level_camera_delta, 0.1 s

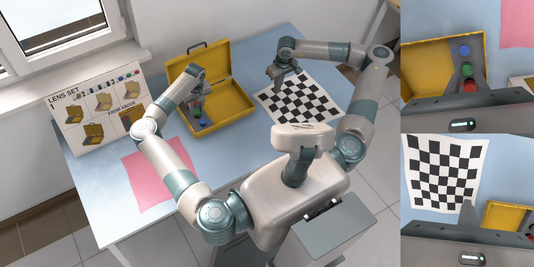R 312 1304 1067, 0 100 0, -88 0 -48, 0. L -55 1368 999, -1 100 0, -88 -1 -47, 35. Base. Camera 1432, -2 84 54, 100 3 0

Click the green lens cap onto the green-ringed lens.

R500500500500500500501 L501501500499500499511 B500500500
